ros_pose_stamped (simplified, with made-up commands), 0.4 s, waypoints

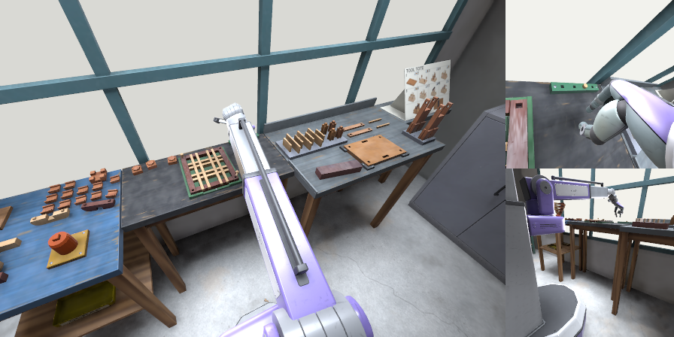R 807 -154 896, 0 1 -100, 71 -71 -1, 7, tips 15 29 122, 15 66 123, 7 36 86, -9 32 78, -19 32 70. Base. Camera 32 137 1487, 67 -30 -68, -41 -91 0
pose: {position: {x: 0.8074, y: -0.1544, z: 0.8963}, orientation: {x: -0.924, y: -0.383, z: 0.000, w: 0.004}}
gripper: {position: 0.0072}
thumb: {thumb_x: 0.0149, thumb_y: 0.0291, thumb_z: 0.1220}
index: {index_x: 0.0152, index_y: 0.0663, index_z: 0.1227}
middle: {middle_x: 0.0065, middle_y: 0.0363, middle_z: 0.0864}
ring: {ring_x: -0.0087, ring_y: 0.0316, ring_z: 0.0781}
little: {little_x: -0.0185, little_y: 0.0322, little_z: 0.0700}
base: {forward: 0.0000, left: 0.0000, turn_left: 0.000}

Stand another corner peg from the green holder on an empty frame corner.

pose: {position: {x: 0.8898, y: -0.2054, z: 0.8868}, orientation: {x: -0.924, y: -0.383, z: 0.001, w: -0.002}}
thumb: {thumb_x: 0.0151, thumb_y: 0.0292, thumb_z: 0.1212}
index: {index_x: 0.0148, index_y: 0.0664, index_z: 0.1227}
middle: {middle_x: 0.0065, middle_y: 0.0363, middle_z: 0.0866}
ring: {ring_x: -0.0082, ring_y: 0.0319, ring_z: 0.0771}
little: {little_x: -0.0183, little_y: 0.0323, little_z: 0.0703}
base: {forward: 0.0001, left: 0.0000, turn_left: 0.000}
